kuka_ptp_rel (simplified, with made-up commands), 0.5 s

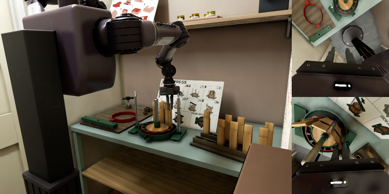R joints 93 9 -120 58 -72 20 104, 571 -114 154, -10 -6 -99, 59 -81 -1, 8. L joints 158 39 -115 127 -76 53 135, 333 139 479, 0 0 -100, -63 -78 0, 34. Torso joints 854. Base. Camera -443 -628 495, 81 54 -23, 54 -84 -5

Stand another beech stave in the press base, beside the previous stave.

R: PTP_REL {A1 -1.05, A2 -1.31, A3 -0.55, A4 -2.03, A5 0.33, A6 0.07, A7 -0.32}
R: GRIP(0.0)
L: PTP_REL {A1 -0.06, A2 0.05, A3 -0.26, A4 -0.16, A5 -0.05, A6 -0.12, A7 -0.34}
